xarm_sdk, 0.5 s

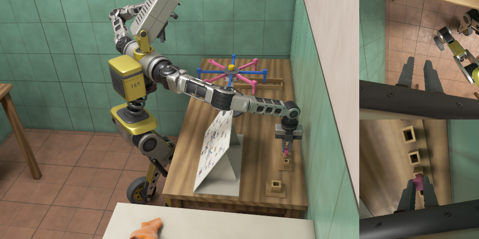R 348 -660 79, 0 0 -100, 72 -69 0, 15. L 304 276 316, 0 0 -100, -73 -69 0, 20. Base. Camera -673 -1497 1165, 41 71 -58, 83 -55 -8
right.set_servo_cartesian([348.4, -660.1, 79.0, 179.8, 0.1, 46.2])
right.set_gripper_position(115)
left.set_servo_cartesian([304.3, 276.0, 316.3, 179.8, 0.1, -46.6])
left.set_gripper_position(154)
base.move(0.0, 0.0, 0.0)

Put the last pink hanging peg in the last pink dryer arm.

right.set_servo_cartesian([349.3, -651.4, 140.9, 179.7, 0.1, 46.7])
right.set_gripper_position(0)
base.move(0.1, 0.0, 0.0)
